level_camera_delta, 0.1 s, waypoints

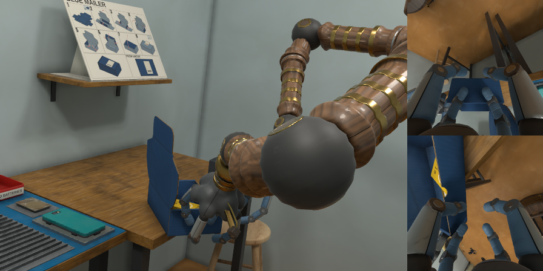R 135 465 1171, -47 87 -17, 82 36 -45, 60, tips 0 -40 179, 39 0 179, 0 40 179, -40 0 179. L 51 465 1025, -18 87 47, -45 35 -82, 56, tips 0 38 179, 38 0 179, 0 -38 179, -38 0 179. Base. Camera 1309, 2 21 98, 99 -11 0

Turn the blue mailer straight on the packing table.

R495500498500500500501t500500499i500500500m500500500r499499500 L499500504500500500499t500500500i501500500m500500500r500500500 B500500500
